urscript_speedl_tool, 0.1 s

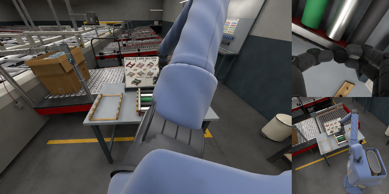R 139 554 852, 0 100 -1, -45 1 89, 21, tips 0 -24 157, 15 20 159, -15 19 159. Base. Head -74 37. Camera 654, 0 60 80, 100 0 0

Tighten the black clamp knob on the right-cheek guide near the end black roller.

speedl(in_tool([-0.006, 0.000, -0.003, 0.05, -0.02, -1.58]), a=5)
rq_move(209)
set_thumb([0.000, -0.021, 0.000])
set_index([0.000, 0.015, -0.001])
set_middle([0.000, 0.024, 0.003])
set_base([0.001, 0.000, 0.01])
set_head([0.00, 0.00])
